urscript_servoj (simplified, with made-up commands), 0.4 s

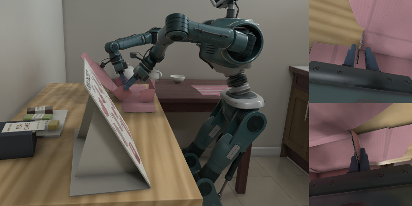R joints 87 24 -100 58 105 -96 34, 524 -186 46, -35 0 -94, 1 -100 0, 2. L joints 103 18 -119 109 48 -68 107, 523 46 82, 68 0 -74, 1 -100 0, 23. Torso joints 387. Base. Camera 552 1415 405, -12 -95 -28, -99 11 3
right: servoj([1.5263, 0.4141, -1.7464, 1.0179, 1.8324, -1.6794, 0.5864])
right: rq_move(250)
left: servoj([1.8017, 0.3207, -2.0784, 1.8999, 0.8379, -1.1860, 1.8652])
left: rq_move(201)
set_torso([0.387])
set_base([0.000, 0.000, 0.0000])

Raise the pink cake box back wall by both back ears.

right: servoj([1.5751, 0.6973, -1.8098, 1.6504, 1.4618, -1.2734, 0.9772])
right: rq_move(255)
left: servoj([1.8815, 0.6933, -2.0393, 2.1424, 0.9805, -1.0116, 1.7428])
left: rq_move(255)
set_base([0.000, 0.000, -0.0001])
